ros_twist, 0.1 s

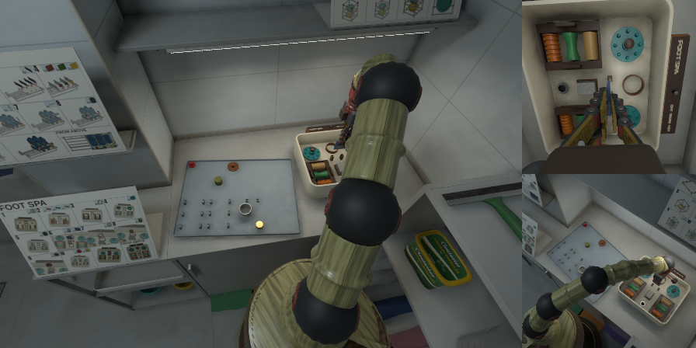R 470 -543 980, 0 1 -100, 91 -41 -1, 5. Base. Camera 39 143 1738, 50 -32 -81, -54 -84 0

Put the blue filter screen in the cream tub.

twist: {linear: {x: 0.001, y: -0.011, z: -0.100}, angular: {x: 0.00, y: 0.00, z: 0.00}}
gripper: {position: 0.000}
cmd_vel: {linear: {x: 0.000, y: 0.000}, angular: {z: 0.00}}
